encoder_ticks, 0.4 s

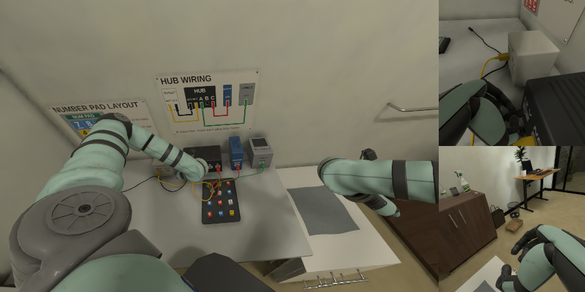R joints 105 40 -110 106 120 -128 -89, 492 -213 225, 71 -28 -65, -49 -86 -17, 10, tips 14 23 91, 14 56 92, 5 36 62. L joints 65 72 -104 112 75 -98 -102, 382 435 39, 61 28 -74, 68 -66 31, 1, tips 13 -29 90, 15 -47 93, 5 -37 53. Torso joints 298. Base. Head 32 40. Camera 100 43 632, 61 41 -68, 53 -85 -4
3239,2506,797,3253,3416,595,1039,10,14,23,91,14,56,92,5,36,62,2783,2868,862,3323,2902,929,885,1,13,-29,90,15,-47,93,5,-37,53,298,0,0,2048,2411,2500

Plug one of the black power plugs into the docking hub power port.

3238,2503,797,3248,3417,594,1037,10,14,23,91,14,57,92,5,36,62,2787,2863,868,3296,2922,938,866,0,20,-55,70,22,-21,68,5,-37,53,298,0,0,2048,2411,2500
